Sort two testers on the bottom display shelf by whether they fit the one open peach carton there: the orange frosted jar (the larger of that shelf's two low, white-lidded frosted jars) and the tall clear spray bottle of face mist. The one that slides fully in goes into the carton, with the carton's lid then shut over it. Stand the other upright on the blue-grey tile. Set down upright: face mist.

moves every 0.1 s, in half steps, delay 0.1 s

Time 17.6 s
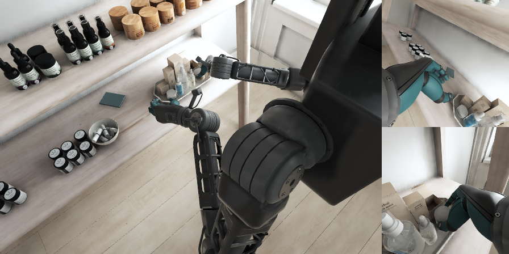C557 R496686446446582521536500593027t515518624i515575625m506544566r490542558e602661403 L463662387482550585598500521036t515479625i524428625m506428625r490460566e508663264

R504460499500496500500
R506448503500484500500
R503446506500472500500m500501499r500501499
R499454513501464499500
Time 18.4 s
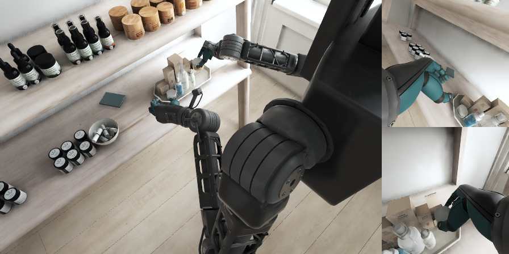C557 R494672450443582502504500600027t515518624i515575625m506545563r490543556e609657413 L463662387482550585598500521036t515479625i524428625m506428625r490460566e508663264

R469504537500468500500
R471506530499476501500
R475506520499484501500
R485504510
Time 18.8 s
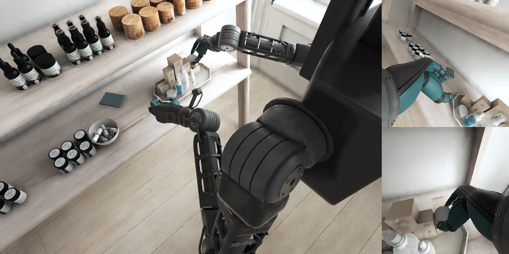C557 R488673456443582491484500599027t515518624i515575625m506545563r490543556e609652420 L463662387482550585598500521036t515479625i524428625m506428625r490460566e508663264

hold
hold
hold
hold
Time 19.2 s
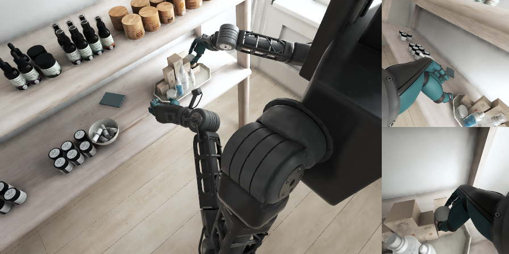C557 R487673457443582489482500598027t515518624i515575625m506545563r490543556e608652421 L463662387482550585598500521036t515479625i524428625m506428625r490460566e508663264

hold
R504504504492500511500
R509506508485500521500
R510508507485500519500
R506508503492500511500
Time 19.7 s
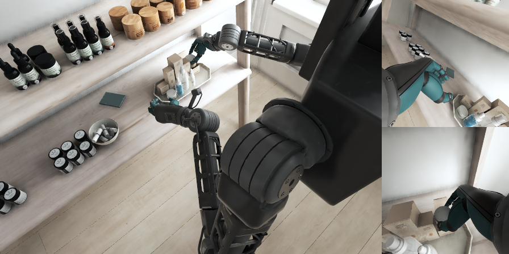C557 R487674457438577485482504598027t515518624i515575625m506545563r490543556e611653420 L463662387482550585598500521036t515479625i524428625m506428625r490460566e508663264

hold
R500504503
R501500504
R507502507
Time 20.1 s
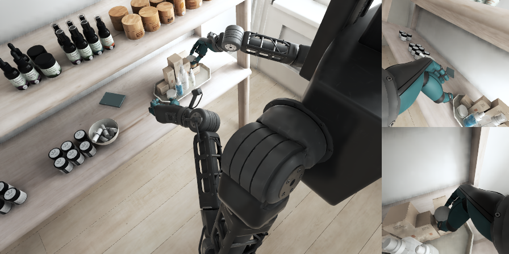C557 R488675457434573482481507598027t515518624i515575625m506545563r490543556e612653419 L463662386482550585598500521036t515479625i524428625m506428625r490460566e508663264

R507502504501500499500
R501504501501500496500
R496508496506500491500
R491510494508500489500
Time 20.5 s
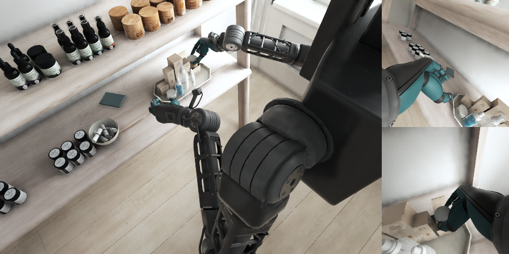C557 R489676458435574483481506598027t515518624i515575625m506545563r490543556e613653420 L463662387482550585598500521036t515479625i524428625m506428625r490460566e508663264

R491512494511500486500
R493512496511500486500
R497512497510500490500
R499510499
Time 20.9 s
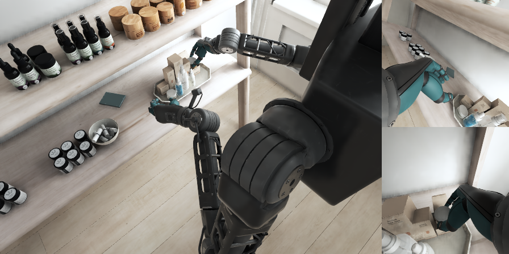C557 R488679458442581488482501598027t515518624i515575625m506545563r490543556e609653420 L463662387482550585598500521036t515479625i524428625m506428625r490460566e508663264

hold
hold
hold
hold
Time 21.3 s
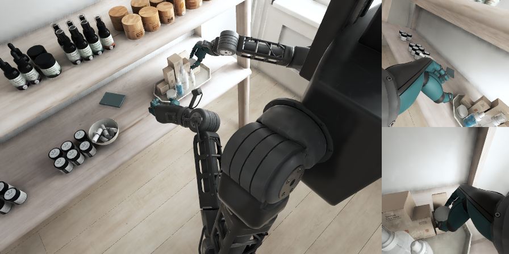C557 R488680457443582490482499598027t515518624i515575625m506545563r490543556e609653419 L463662387482550585598500521036t515479625i524428625m506428625r490460566e508663264

R500500500t502515498i502486498
Rt500505500i500495500
Rt500499500i500501500
Rt500497500i500503500
Rt500495500i500505500
hold
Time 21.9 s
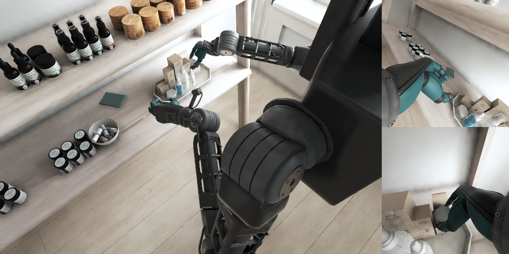C557 R488680457443582490482499598030t515516624i515577625m506545563r490543556e609653419 L463662387482550585598500521036t515479625i524428625m506428625r490460566e508663264

Rm500499505r500498504
Rr500498505
Rm500499505
hold
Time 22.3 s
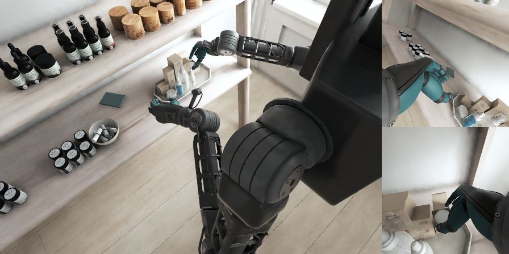C557 R488680457443582490482499598035t515512625i515580625m506544566r490542559e609653419 L463662387482550585598500521036t515479625i524428625m506428625r490460566e508663264

R501498501i500502500
R501494501e503494508
R500490503
R499480507504498499500m500500502r500499502
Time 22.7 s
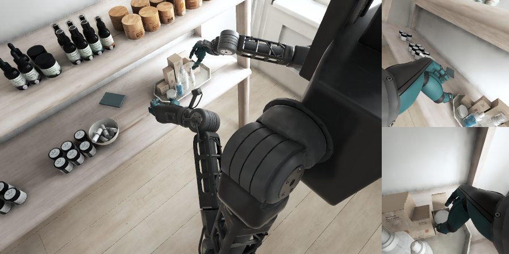C557 R488679457443582490482499598036t515512625i515582625m506543568r490541561e609653420 L463662386482550585598500521036t515479625i524428625m506428625r490460566e508663264

R497470511508496497500m500500504r500499504
R493468518518492493500m500500504r500499504
R488476524525490491500m500500503r500500503
R483482529530488490500m500500502
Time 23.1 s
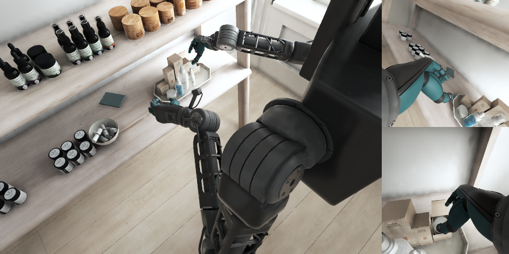C557 R487674461447584495478491597036t515512625i515582625m506543572r490540565e608651422 L463662387482550585598500521036t515479625i524428625m506428625r490460566e508663264

R482482530531488488500
R479486530530488487500r500500501
R475490529528488485500
R471492527527488484500
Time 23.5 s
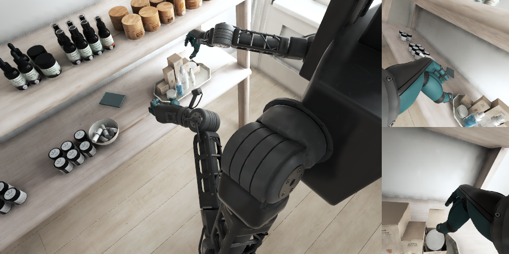C557 R483671467454588509468474591036t515512625i515582625m506543574r490540566e605647426 L463662387482550585598500521036t515479625i524428625m506428625r490460566e508663264

R472492526524490484500
R480494520517492488500
R487496513513494493500
R494498506
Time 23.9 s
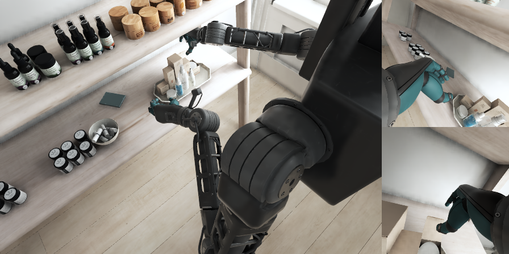C557 R479670472461590520459464584036t515512625i515582625m506543574r490540566e599644428 L463662387482550585598500521036t515479625i524428625m506428625r490460566e508663264

hold
R500500500
hold
Rt501500500
Rt516507501i501510499m500500506r500500501
R500500500t543530493i503529494m499510531r500500518
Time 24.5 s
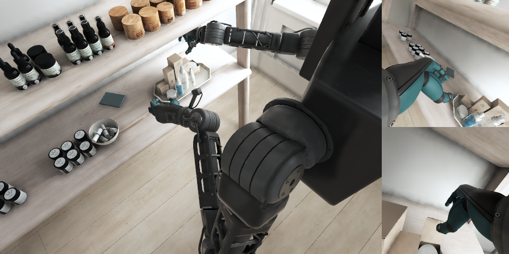C557 R478670473462590521458463583036t515512625i515582625m506543574r490540566e598643429 L463662387482550585598500521036t515479625i524428625m506428625r490460566e508663264

Rt553553477i506545484m497553551r497523546e500494506
Rt537568460i508543480m498597530r494574547
Rt501566455i509531479m500598495r493600513
Rt485544469r496580486
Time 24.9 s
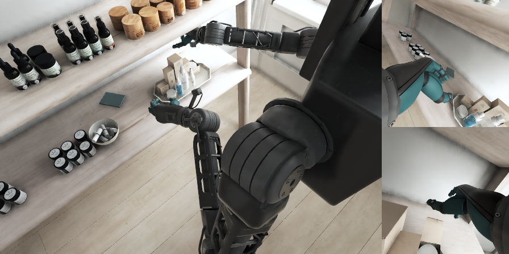C557 R478670473462590521458463583034t572560605i520626612m504593627r487563614e598643429 L463662387482550585598500521036t515479625i524428625m506428625r490460566e508663264

Rt490518486i503504496m501511492r499529487
Rt496501500i498493507m500493505r500504497
Rt497485511i491462525m499453520r501475514
Rt487471514i491429526m500413499r504432511
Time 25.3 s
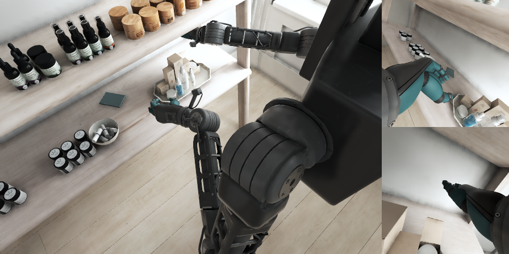C557 R478670473462590521458463583026t561601575i526638602m505645610r483637605e598643429 L463662387482550585598500521036t515479625i524428625m506428625r490460566e508663264

Rt475460508i495423515m501412467r506408477
Rt467457495i500442500m502444453r506430452
Rt477471493r503470453
Rt487486494i500492498
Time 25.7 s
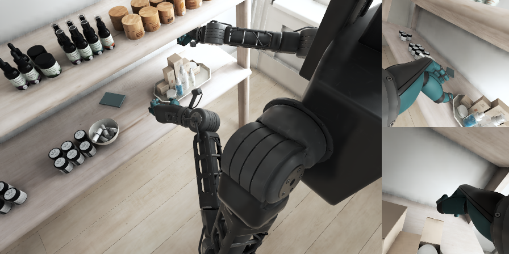C557 R478670473462590521458463583000t536562587i517557627m505547589r489544590e598643429 L463662387482550585598500521036t515479625i524428625m506428625r490460566e508663264

Rt495495498i500496499m501499494r500500492
R497502500t499498499i500499500
R486510503t498498499m500500497
R476520507501500499500t498498499i500499500
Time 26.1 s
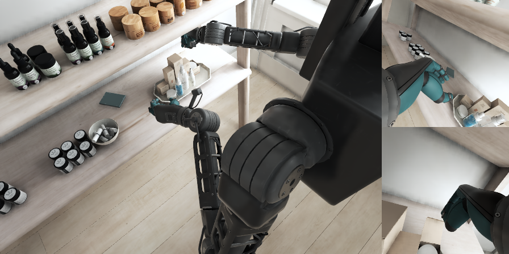C557 R478670473462590521458463583000t523546581i517549625m506543576r490540567e598643429 L463662387482550585598500521036t515479625i524428625m506428625r490460566e508663264

R477530506
R489536503
R500534497
R507524496
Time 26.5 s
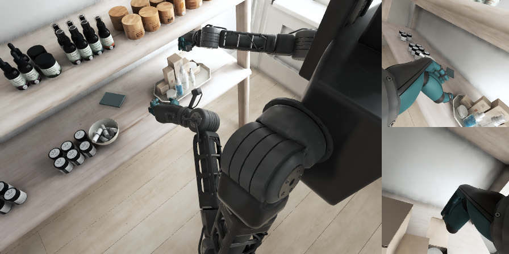C557 R474675474462590522458463583000t521544580i517548624m506543575r490540566e594643427 L463662387482550585598500521036t515479625i524428625m506428625r490460566e508663264

R510502490
R510482487
R514472480
R521474476
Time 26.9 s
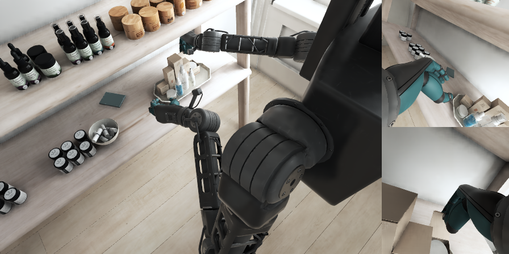C557 R476676472462590522458462583000t521544580i517548624m506543575r490540566e595644427 L463662387482550585598500521036t515479625i524428625m506428625r490460566e508663264

R525478469
R529484464e530506504
R531492460e533506501
R532500459
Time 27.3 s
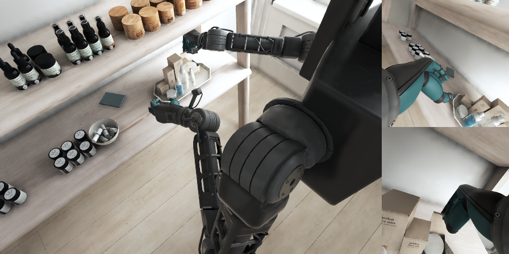C557 R481672466462590522458462583000t521544580i517548624m506543575r490540566e601646427 L463662387482550585598500521036t515479625i524428625m506428625r490460566e508663264

R531508460
R529520461
R525530469
R519536474
